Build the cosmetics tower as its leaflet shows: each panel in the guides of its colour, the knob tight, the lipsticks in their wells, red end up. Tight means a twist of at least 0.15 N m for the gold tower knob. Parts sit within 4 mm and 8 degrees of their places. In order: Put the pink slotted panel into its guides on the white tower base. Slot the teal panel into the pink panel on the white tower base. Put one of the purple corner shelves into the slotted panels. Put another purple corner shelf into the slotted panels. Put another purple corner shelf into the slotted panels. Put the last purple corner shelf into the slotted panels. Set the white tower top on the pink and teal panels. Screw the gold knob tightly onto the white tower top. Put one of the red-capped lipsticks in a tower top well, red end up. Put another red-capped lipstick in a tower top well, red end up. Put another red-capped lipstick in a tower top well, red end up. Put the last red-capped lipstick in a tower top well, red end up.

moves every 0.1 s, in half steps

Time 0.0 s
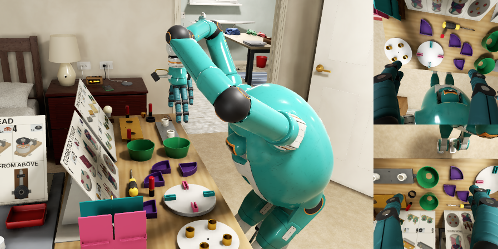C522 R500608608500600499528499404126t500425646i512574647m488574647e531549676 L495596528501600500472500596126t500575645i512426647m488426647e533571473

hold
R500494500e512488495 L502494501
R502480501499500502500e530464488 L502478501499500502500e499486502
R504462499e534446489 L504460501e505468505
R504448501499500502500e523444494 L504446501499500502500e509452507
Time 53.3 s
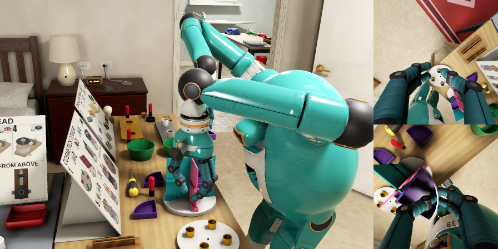C522 R521621545503600502547497588000t500496643i512509645m488509646e507536613 L507604422500600500415500553018t500518646i512483646m488483646e580557408

R512562482500522498500
R503590497
R498596500
R498578500e476534470
R500552500
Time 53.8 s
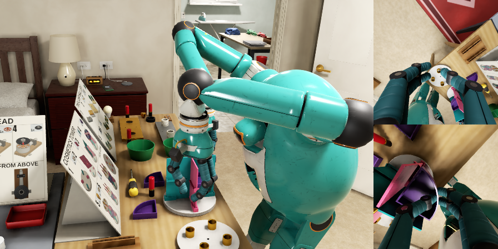C522 R523640543504600503555495584000t500496643i512509645m488509646e500544602 L507604422500600500415500553018t500518646i512483646m488483646e580557408

R500524500t500520487m500479489
R500508502500500502500
hold
R500500500
hold
hold
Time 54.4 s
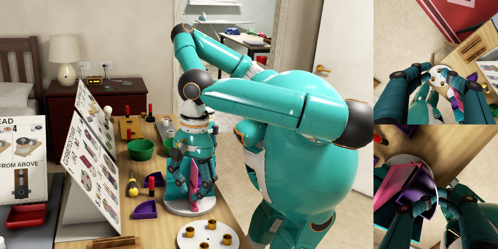C522 R523645543503600502555496584000t500496643i512509645m488509646e499546601 L507604422500600500415500553018t500518646i512483646m488483646e580557408

R497502495
R494504490
R491508486502498500500
R490510481504496501500
R493510486
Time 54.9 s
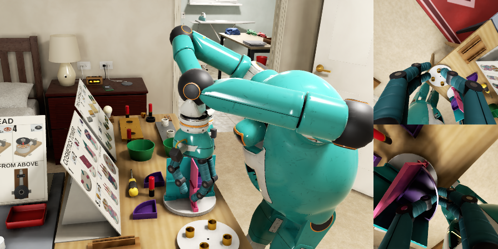C522 R521647540503600504553495584000t500496643i512509645m488509646e498547597 L507604422500600500415500553018t500518646i512483646m488483646e580557408

R495510493502500500500
R497512497
R498516500
R500514500
R500510500
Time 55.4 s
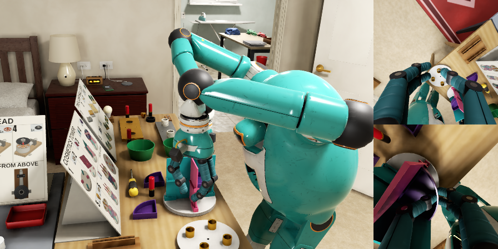C522 R520650539503600505553495584000t500496643i512509645m488509646e497549595 L507604422500600500415500553018t500518646i512483646m488483646e580557408

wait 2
R500500500
hold
Rt500515491i500486493m500484492
Rt500505497i500495498m500494497
Rt500499500i500501500m500501500
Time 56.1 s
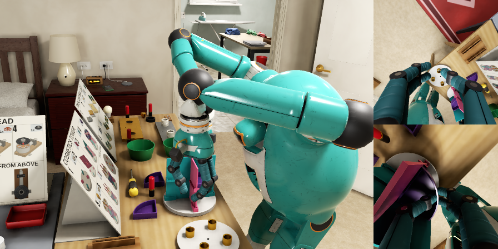C522 R520651539503600505554495584000t500496643i512509645m488509646e497550595 L507604422500600500415500553018t500518646i512483646m488483646e580557408

Rt500498500i500502500m500502500
Rt500497500i500503500m500503500
Rt500496500i500504500m500504500
Rt500490501i500506500m500505500
Rt500488502i500504501
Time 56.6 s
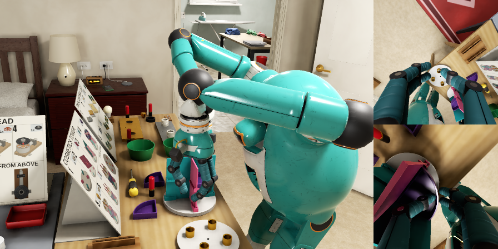C522 R520651539503600505554495584008t500489643i512515645m488515646e497550595 L507604422500600500415500553018t500518646i512483646m488483646e580557408

Rt500487503
Rt500488503
R500500500t500490504m500501501
R500488500t500491503
R500470500t500493503
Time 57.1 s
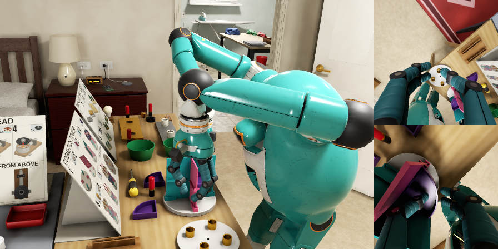C522 R520649539503600504554495584023t500476646i512517646m488517647e497549595 L507605422500600500415500553018t500518646i512483646m488483646e580557408

R500440500t500501500
R502414500i500502501m500502500
R502402500t500504499e531448534
R500402502500496498500i500502500e531454536
R486426507500484498500t500502499e521474535
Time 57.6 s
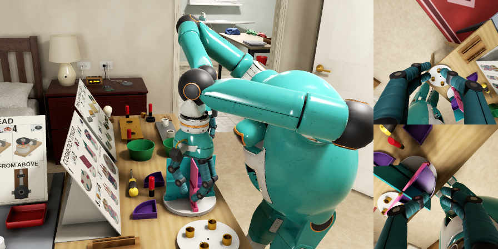C522 R520625539503600504551495586022t500479646i512519647m488519647e504538604 L507604422500600500415500553018t500518646i512483646m488483646e580557408

R466458513500468500500
R437502523498444500500
R413532532497422497500
R399548539497410497500
R397552540496406499500e483558547
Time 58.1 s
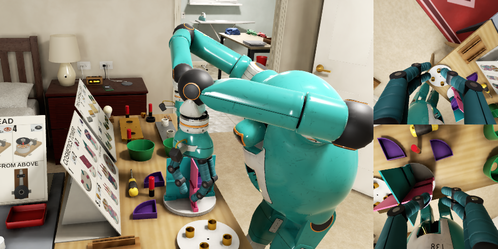C522 R499630547503600503489497599022t500480645i512519646m488519647e500547616 L507604422500600500415500553018t500518646i512483646m488483646e580557408

R399552541496406501500e489552541
R401550539495406503500e491550533
R404550536495410503500e490548524
R411552533498418502500e490544516
R435556524498440502500
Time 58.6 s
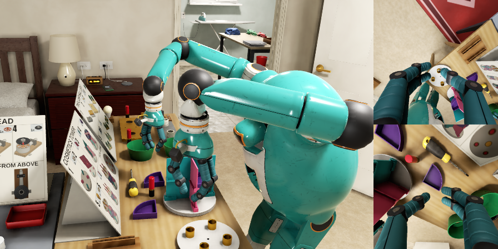C522 R473644557501600501421501561022t500480645i512519646m488519647e497561624 L507604422500600500415500553018t500518646i512483646m488483646e580557408

R462564514500462502500
R482580506500482502500
R494588501
R500572500
R500546500500500502500
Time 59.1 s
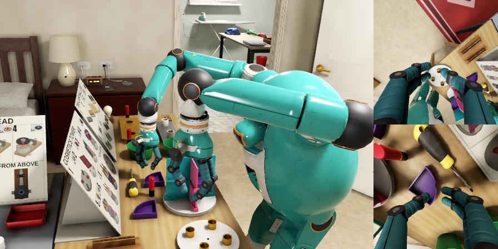C522 R470664558501600500414501551022t500480645i512519646m488519647e494573622 L507604422500600500415500553018t500518646i512483646m488483646e580557408

R500520500
hold
hold
hold
R500510500t500502500i500498500m500498500
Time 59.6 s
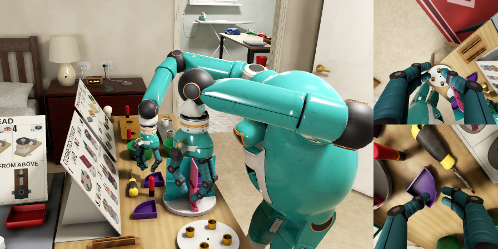C522 R470666558500600500414500551022t500480645i512519646m488519647e493574622 L507604422500600500415500553018t500518646i512483646m488483646e580557408

R500520498t500505498i500497499m500495498
R500534498500498502500t500502500i500498500m500498500e496512489
R498540498500496502500t500506498i500496499m500495498
R498536498t500498501i500501501m500501501
R500526498500498502500t500498501i500501501
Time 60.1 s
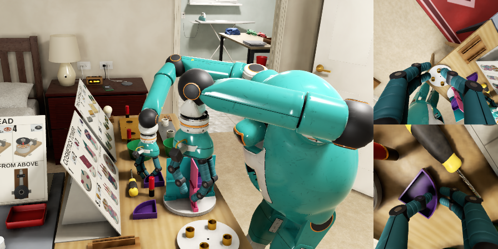C522 R470675557499600500413500549014t500484644i512516646m488515646e492578619 L507604422500600500415500553018t500518646i512483646m488483646e580557408

R500512500i500501501m500502501
hold
hold
Rt500503501i500495500m500496500
Ri500494500m500495500
Rt500504501m500495500
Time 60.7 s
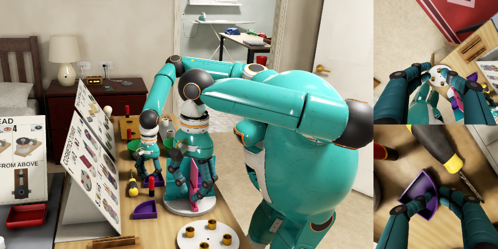C522 R470675557499600499413499549012t500484646i512514647m488514647e492579619 L507604422500600500415500553018t500518646i512483646m488483646e580557408

Rt500505500i500494500m500495500
Rt500506500i500494500m500495500
Rt500506500i500499500m500494500
Rt500505500i500500499m500500499
Rt500501500i500497499m500498499
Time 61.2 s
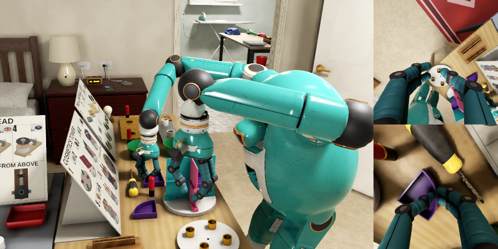C522 R470675557499600499413499549001t500492646i512510647m488510647e492579619 L507604422500600500415500553018t500518646i512483646m488483646e580557408

Rt500510495i500489496m500490496
Rt500519489i500481492m500482492
R500502500t500525483i500476488m500477488
R502492500i500478488m500479489
R502480500m500479489
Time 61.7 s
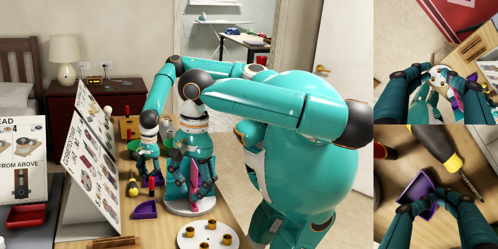C522 R470674557499600500413499549000t500494644i512507646m488507646e492579619 L507604422500600500415500553018t500518646i512483646m488483646e580557408

R500462500t500524485
R500452498
R503444495500500498500
R506444493
R506456493500502498500
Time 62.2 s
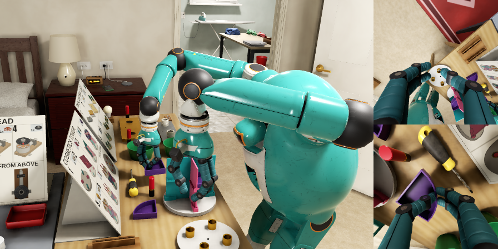C522 R471661556499600500413499549000t500494644i512507646m488507646e494572621 L507604422500600500415500553018t500518646i512483646m488483646e580557408

R505470495
R502484498
hold
hold
hold
R500492498
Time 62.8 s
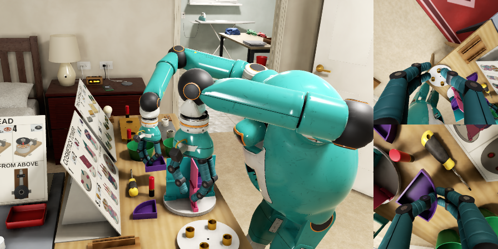C522 R471658556500600500413500550000t500494644i512507646m488507646e494570622 L507604422500600500415500553018t500518646i512483646m488483646e580557408

R503482495
R514478485
R525478471502500500500e497480479
R542474452502502500500e494476462
R555468437502502500500
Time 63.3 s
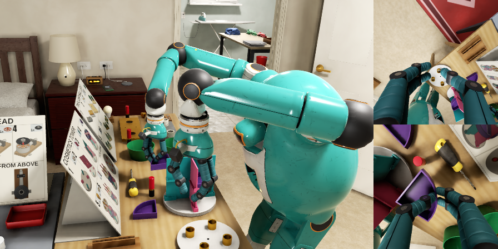C522 R478651548499600501414499551000t500494644i512507646m488507646e494566617 L507604422500600500415500553018t500518646i512483646m488483646e580557408

R560466433502502502500
R556474441502502500500
R538480457502502500500
R522486474
R511494488
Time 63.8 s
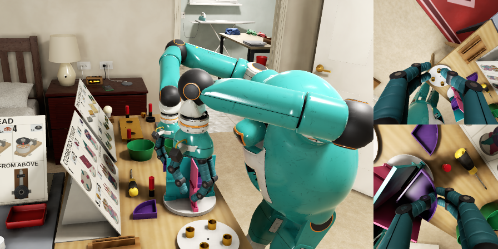C522 R489645536498600502415497552000t500494644i512507646m488507646e493562606 L507604422500600500415500553018t500518646i512483646m488483646e580557408

R505498497
hold
hold
R502504498
R505508495
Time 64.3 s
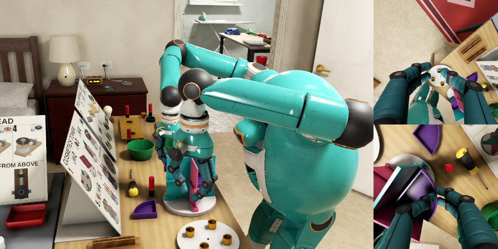C522 R490645535498600502415497552000t500494644i512507646m488507646e493562605 L507604422500600500415500553018t500518646i512483646m488483646e580557408

R510512492500500502500
R515514489
R512514492498500502500
R505512495
R500514498
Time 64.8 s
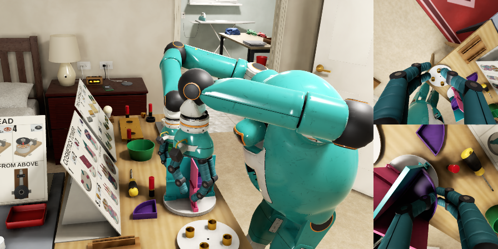C522 R493649533497600501415497552000t500494644i512507646m488507646e492563603 L507604422500600500415500553018t500518646i512483646m488483646e580557408

R500516500
R500514500
R500510498
Rt500523486i500477488m500478488
R500504500
hold
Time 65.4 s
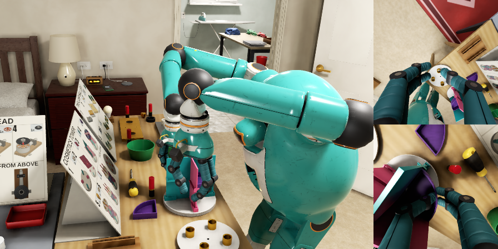C522 R493651533497600501415497552000t500494644i512507646m488507646e492565603 L507604422500600500415500553018t500518646i512483646m488483646e580557408

hold
Rt500512494i500488495m500488495
Rt500499500i500499500m500499500
Rt500498500i500501500m500501500
Rt500497500i500502500m500502500
Rt500496500i500503499m500503499
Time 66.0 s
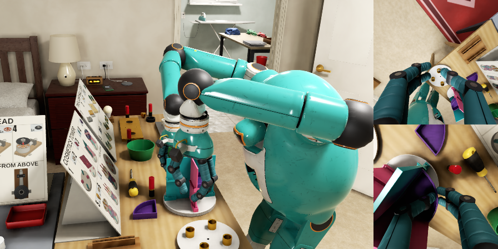C522 R492652533497600501415497552000t500493644i512509647m488510647e492565603 L507604422500600500415500553018t500518646i512483646m488483646e580557408

Rt500491501i500508499m500507499
Rt500488502m500507500
Rt500488502
Rt500489502
Rt500489502
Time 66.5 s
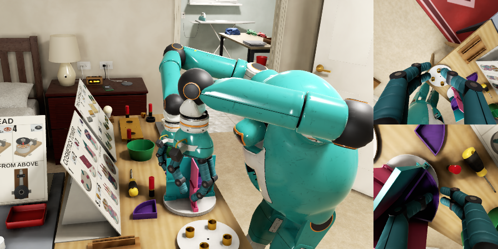C522 R492651534497600501415497552014t500485643i512517646m488517647e492565603 L507604422500600500415500553018t500518646i512483646m488483646e580557408

R502494498t500489503
R502482498e504480499
R502458498t500491503e508468502
R502426500t500501501
R500410500t500504499i500502500m500502500
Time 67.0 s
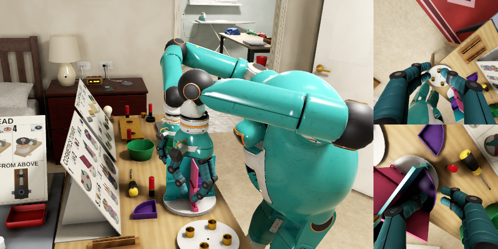C522 R493642533497600501415497552025t500475647i512517646m488517647e493559604 L507605422500600500415500553018t500518646i512483646m488483646e580557408

R498408498t500505499
R487428487
R466462468500504498500
R446494447500506498500
R430516429498508498500
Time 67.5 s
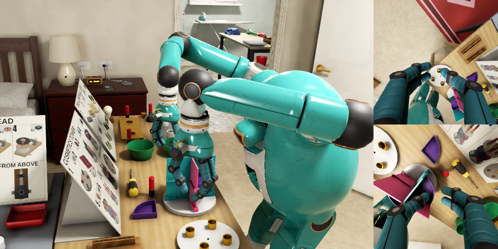C522 R486627527498600501416497554022t500479646i512519646m488519647e495554600 L507604422500600500415500553018t500518646i512483646m488483646e580557408

R423526423498508498500e490534416
R424530428498506498500e495538415
R439538443498506498500e497542430
R461556465
R480572481
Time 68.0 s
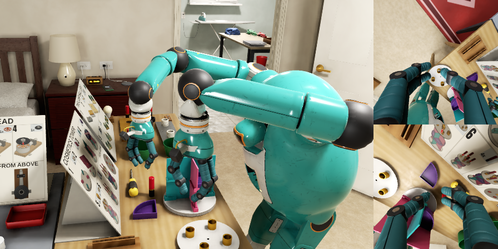C522 R469637510501600501419500559022t500479646i512519646m488519647e493566579 L507604422500600500415500553018t500518646i512483646m488483646e580557408

R492590492
R496598499 L500500500
R500600502
R500582500
R500556500500502502500
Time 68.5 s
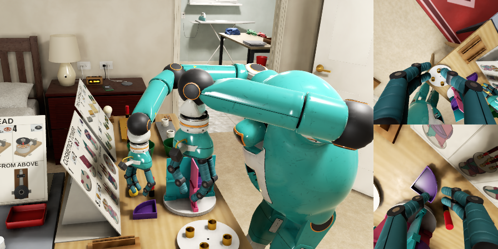C522 R468662509501600500419500559022t500479646i512519646m488519647e492580576 L507604422500600500415500553018t500518646i512483646m488483646e580557408

R500530500
hold
hold
hold
R500508500t500503500i500499500m500498500
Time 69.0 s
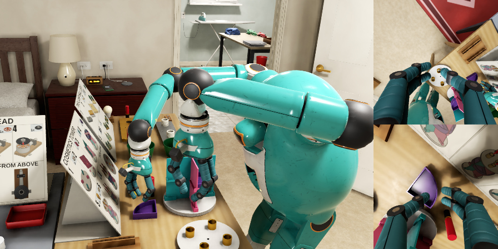C522 R468666509500600500420500559022t500479646i512519646m488519647e492582576 L507604422500600500415500553018t500518646i512483646m488483646e580557408

R498518500500498500500t500509497i500494498m500493498
R498532500t500503499i500498500m500498499
R498540500500498502500t500509497i500493498m500493498
R498536500t500497501i500501501m500502501
R498524500500498502500
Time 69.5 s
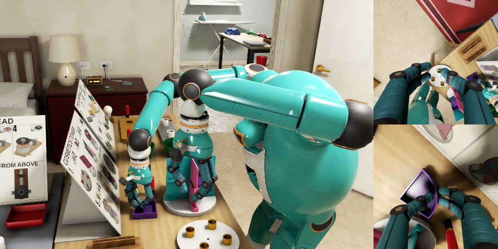C522 R468674509499600500419499558011t500486644i512514645m488514646e492587574 L507604422500600500415500553018t500518646i512483646m488483646e580557408

Rt500495502
R500504500
Rt500498501
Rt500504500i500496500m500496500
hold
Ri500496500m500495500
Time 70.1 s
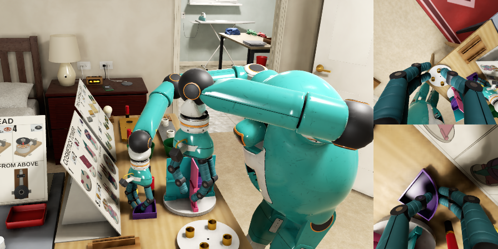C522 R468675509499600500418499558010t500486645i512513646m488513646e492588574 L507604422500600500415500553018t500518646i512483646m488483646e580557408

Rt500504500i500496500m500495500
Rt500504500i500496500m500495500
Ri500496500m500498500
Rt500504501i500495500m500501500
Rt500504501i500499500
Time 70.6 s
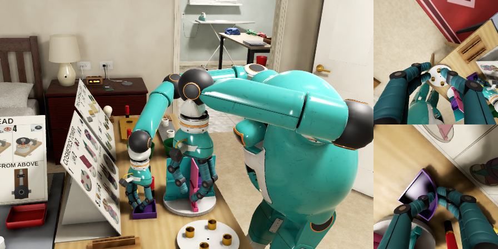C522 R468675509499600500418499558002t500491645i512510647m488511647e492588574 L507604422500600500415500553018t500518646i512483646m488483646e580557408

hold
Rt500504498i500495498m500495498
Rt500514492i500486494m500486495
Rt500523485i500478489m500479490
R500494500t500524483i500478488m500479489
R500482500t500524484i500478489m500479490
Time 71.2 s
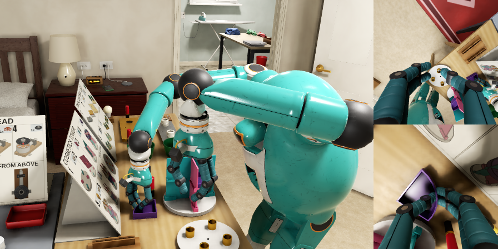C522 R468675509499600500418499558000t500495644i512508646m488508646e492588574 L507604422500600500415500553018t500518646i512483646m488483646e580557408

R500466500
R502456500i500478489
R502442500500498500500
R502428498500496498500e500452508
R502414498500496498500e503444507
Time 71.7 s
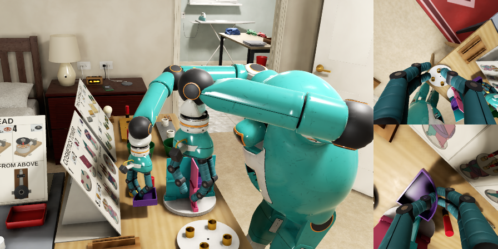C522 R468661509499600500418499557000t500495644i512508646m488508646e492579576 L507604422500600500415500553018t500518646i512483646m488483646e580557408

R504402499500494498500
R504396499500494498500
R504402499500494498500
R502422498
R502448500500498498500
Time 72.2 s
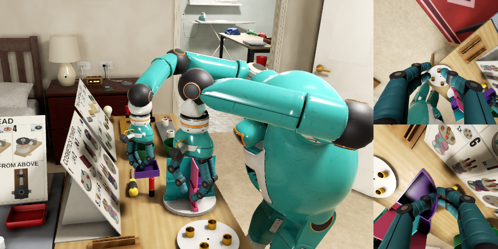C522 R469636508500600500415500553000t500495644i512508646m488508646e493565579 L507604422500600500415500553018t500518646i512483646m488483646e580557408

R500472500500498498500
hold
R500498500
hold
R500500500
R504498499500494500500
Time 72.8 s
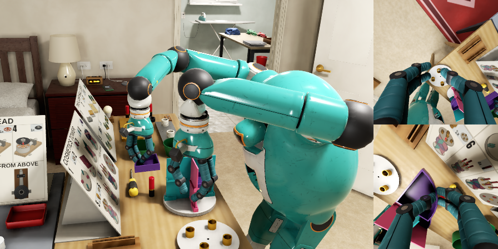C522 R469632508500600500415500552000t500495644i512508646m488508646e494564579 L507604422500600500415500553018t500518646i512483646m488483646e580557408

R513496497500480502500
R526492495500458502500
R543488493500434502500
R554484489500418502500
R558480488500408502500t500523486i500478488m500479489e503486505
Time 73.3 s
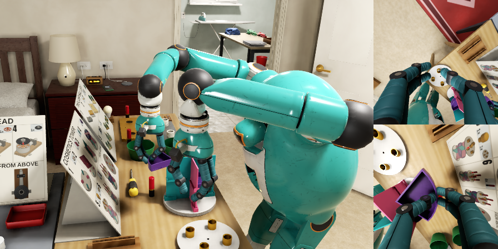C522 R478629507499600499400499507000t500495644i512508646m488508646e494562580 L507604422500600500415500553018t500518646i512483646m488483646e580557408

R560480489500404502500e503486503
R562480489500404502500e504490501
R559484491502408502500e502494498
R554488489501414504500e503496495
R543508491502432502500
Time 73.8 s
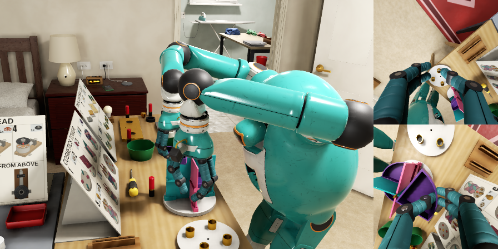C522 R494625504497600498431496428000t500495644i512508646m488508646e495560580 L507605422500600500415500553018t500518646i512483646m488483646e580557408

R526532494500458500500
R513566499500478498500
R504584501
R500580500
R500556498
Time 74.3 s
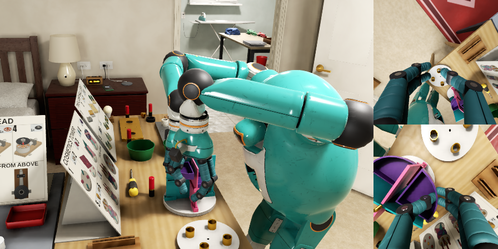C522 R498641503498600498448497415000t500495644i512508646m488508646e493569579 L507604422500600500415500553018t500518646i512483646m488483646e580557408

R500530500
R500512500
R500502500500500502500
R500500500
hold
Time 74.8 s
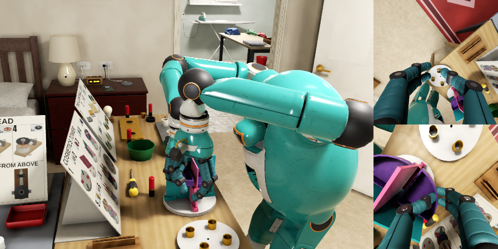C522 R498645503497600497448496415000t500495644i512508646m488508646e492571578 L507604422500600500415500553018t500518646i512483646m488483646e580557408

R500500502
R503504505
R506508510500498500500
R507512514
R507512514498498502500
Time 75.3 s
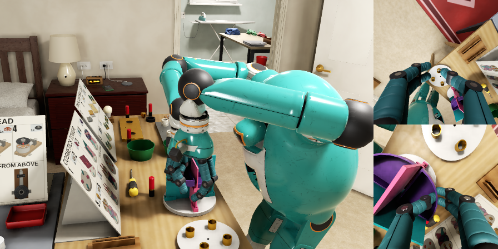C522 R499647505497600497449496414000t500495644i512508646m488508646e492572580 L507604422500600500415500553018t500518646i512483646m488483646e580557408

R504510509
R503512505
R502516500
R500516498
R498512500
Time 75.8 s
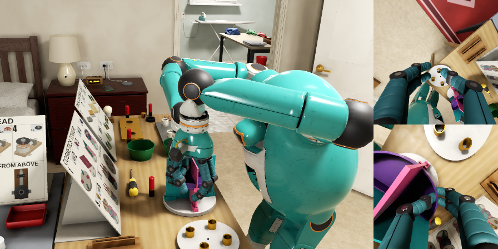C522 R499651506496600496449495414000t500495644i512508646m488508646e491574581 L507604422500600500415500553018t500518646i512483646m488483646e580557408

R500506500e501496496
Rt500522487i500477488m500478488
hold
hold
Rt500513493i500487494m500487494
Rt500501500i500499500m500499500
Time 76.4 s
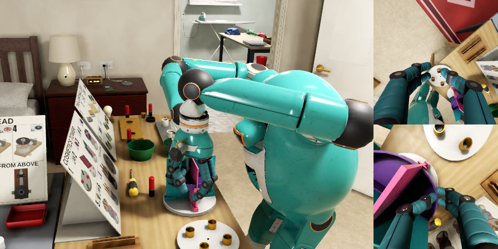C522 R499651506497600496449495414000t500495644i512508646m488508646e492573581 L507604422500600500415500553018t500518646i512483646m488483646e580557408

Rt500499500i500501500m500501500
Rt500497500i500502500m500502500
Rt500496500i500503499m500503499
Rt500491500i500506499m500507499
Rt500488501i500507500m500507500
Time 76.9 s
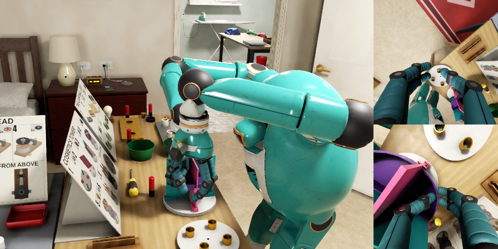C522 R499651506496600496449495414004t500491644i512512646m488512646e492573581 L507604422500600500415500553018t500518646i512483646m488483646e580557408

Rt500488501i500505500m500505500
Rt500489502m500502501
Rt500491502i500501500
R500496502t500492502 L501506504500504500500t500508500i500492500m500492500
R502484502t500492503 L503514513500510500500t500516500i500484500m500484500
